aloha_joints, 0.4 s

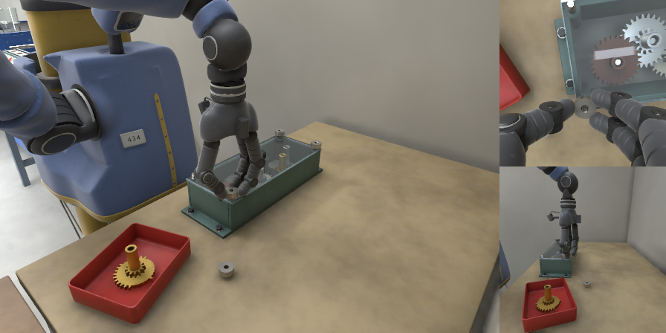R joints 142 30 -114 120 -72 40 97, 594 -103 926, 0 -1 -100, 19 98 -1, 17, tips 0 -21 176, 15 19 178, -15 19 177. Torso joints 353. Base. Camera 1000 -501 1283, -58 65 -48, 74 67 0
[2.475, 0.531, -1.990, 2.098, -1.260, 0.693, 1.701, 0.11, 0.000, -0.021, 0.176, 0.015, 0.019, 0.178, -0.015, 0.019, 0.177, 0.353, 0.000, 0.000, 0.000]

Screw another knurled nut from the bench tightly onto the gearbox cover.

[2.438, 0.541, -1.938, 2.094, -1.307, 0.688, 2.492, 0.01, 0.000, -0.009, 0.172, 0.015, 0.010, 0.175, -0.015, 0.011, 0.175, 0.353, 0.000, 0.000, 0.000]
